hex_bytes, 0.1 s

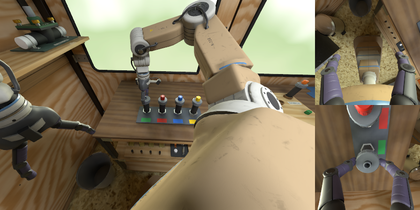R -68 414 457, 0 100 0, -13 0 -99, 47, tips 0 -32 146, 0 32 146. L -252 289 115, 0 100 0, 62 0 79, 126, tips 0 75 146, 0 -74 147. Base. Head -52 45. Camera 542, 0 71 70, 100 0 0

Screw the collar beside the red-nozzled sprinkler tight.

7FA7FF8067F6802AAABEB800800800800800800800800800800800800000800800800800800800800800800800800
